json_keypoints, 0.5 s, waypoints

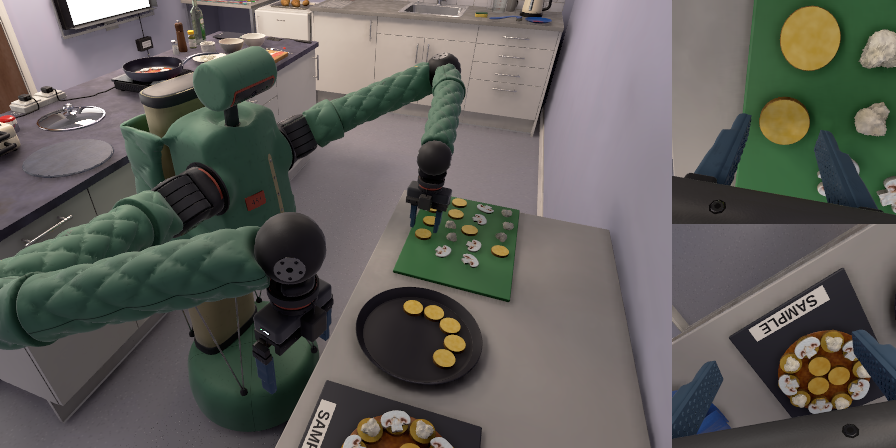R 642 -492 224, 0 0 -100, 8 100 0, 110. L 583 168 47, 0 0 -100, 99 14 0, 55. Camera 920 -825 775, -44 69 -58, 84 54 1
{"right": {"points": [642.6, -492.0, 343.6, 636.8, -556.7, 223.5, 647.7, -427.2, 223.6]}, "left": {"points": [582.9, 167.8, 166.6, 620.1, 173.1, 46.6, 545.9, 162.4, 46.6]}}

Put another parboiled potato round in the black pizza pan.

{"right": {"points": [643.0, -491.9, 343.4, 637.2, -556.5, 223.4, 648.1, -427.0, 223.5]}, "left": {"points": [583.1, 167.7, 144.0, 620.1, 172.9, 23.9, 545.9, 162.6, 24.0]}}
